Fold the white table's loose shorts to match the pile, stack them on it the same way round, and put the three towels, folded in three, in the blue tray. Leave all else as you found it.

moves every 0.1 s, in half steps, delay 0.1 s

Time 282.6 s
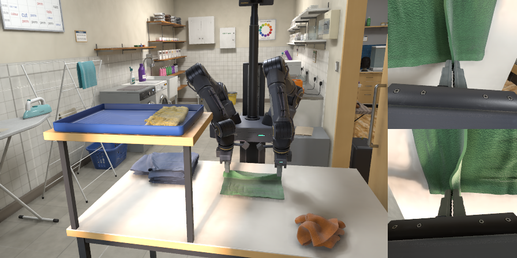C516 R536642581507596527477527407003e505535616 L592642565506596527523472593003e592529600

R510460532483500505500 L509460530485500503500
R511464537481500505500 L508462534483500503500
R511468541481500505500 L509464536483500505500
R510472543483500505500 L509466538481500505500
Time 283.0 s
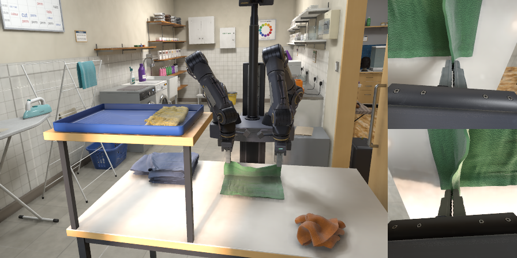C516 R538634588503599514476514404003e505521625 L593634571504599516524484596003e593516610

R512476543483500505500 L511470539481500505500
R514478545483500505500 L509472540481500505500
R513486547483500505500 L510476543483500505500
R513496547485500503500 L512482543483500505500
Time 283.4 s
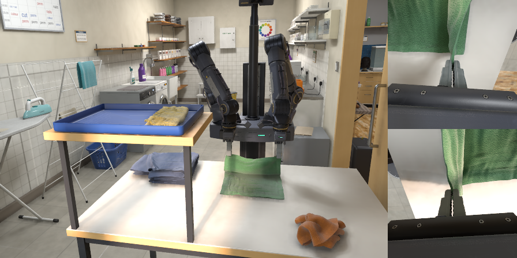C516 R541629597500600501476501403003e509510633 L595628579500600502524498597003e597504620

R511504541489500502500 L511488539487500504500
R508504532493500503500 L509494530491500502500
R505504517 L505498517
L501498506498500500500
